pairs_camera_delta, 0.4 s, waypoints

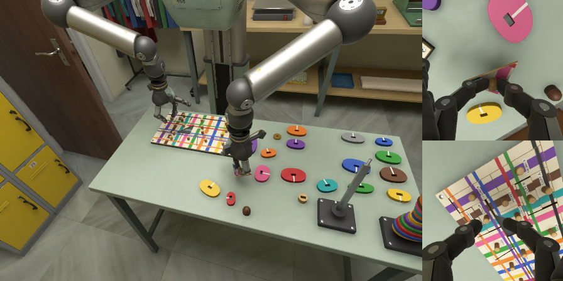R -181 -101 975, 9 70 71, 66 -58 48, 26, tips 0 -23 145, 23 102 129, 0 21 147, -23 102 129. L 98 94 782, 9 70 71, 40 63 -67, 7, tips 0 13 145, 23 -84 143, 0 -11 147, -23 -87 141. Base. Camera 1478, -10 -70 -71

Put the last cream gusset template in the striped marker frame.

R: position x=-94 y=-25 z=+9 rotation rx=+0.2 ry=-0.1 rz=+0.1 grip=+1 thumb thumb_x=+0 thumb_y=+0 thumb_z=+0 index index_x=+0 index_y=+0 index_z=+1 middle middle_x=+0 middle_y=+0 middle_z=+0 ring ring_x=+0 ring_y=+0 ring_z=+0 | L: position x=-83 y=-68 z=+77 rotation rx=-2.5 ry=-18.1 rz=-18.4 grip=-7 thumb thumb_x=+0 thumb_y=-9 thumb_z=-4 index index_x=+0 index_y=+0 index_z=+0 middle middle_x=+0 middle_y=+14 middle_z=-6 ring ring_x=+0 ring_y=-2 ring_z=-1 | base forward=+0 left=+0 turn_left=+0.0
